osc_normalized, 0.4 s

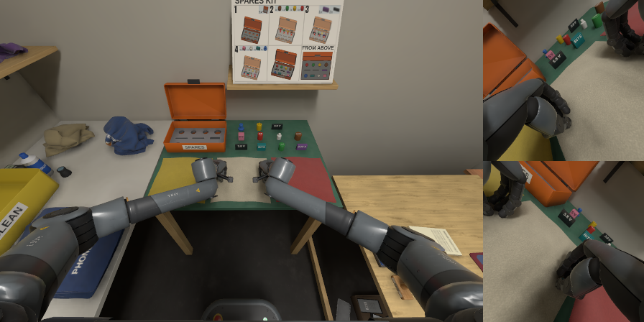R 614 -99 796, 3 0 -100, 98 17 3, 5, tips 17 38 123, 25 59 124, 6 60 124, -14 59 121. L 617 90 796, 3 0 -100, -98 18 -3, 5, tips 17 -39 123, 25 -60 125, 6 -61 124, -14 -59 121. Base. Head 0 48. Camera 129 0 1453, 67 0 -74, 0 -100 0

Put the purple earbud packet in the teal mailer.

[0.000, 0.000, 0.000, 0.000, 0.000, 0.000, 1.00, 0.007, 0.068, -0.027, -0.001, -0.039, -0.015, 0.000, -0.023, -0.010, 0.001, -0.011, 0.000, 0.000, 0.000, 0.000, 0.000, 0.000, 0.000, 1.00, 0.011, -0.084, -0.028, -0.004, 0.046, -0.017, 0.000, 0.031, -0.008, 0.001, 0.011, 0.000, 0.000, 0.000, 0.000, 0.000, 0.000]
